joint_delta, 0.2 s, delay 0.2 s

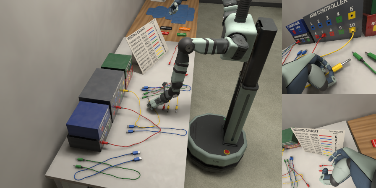R joints 165 29 -20 97 -21 -52 45, 480 -310 1158, -11 84 -53, 65 -35 -68, 14, tips 14 20 90, 14 58 91, 5 37 62, -8 34 56. L joints 105 19 -17 99 -24 40 27, 524 357 806, 33 -37 -87, -75 -67 0, 0, tips 14 -29 91, 16 -43 92, 6 -36 56, -8 -34 51. Torso joints 762. Base. Camera 338 1475 1867, 17 -74 -65, -98 -21 -1

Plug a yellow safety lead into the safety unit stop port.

Rt500500500i500499500m500500501r500500500 L554494483539497485493501t502495497i501505497m500499497r500499498
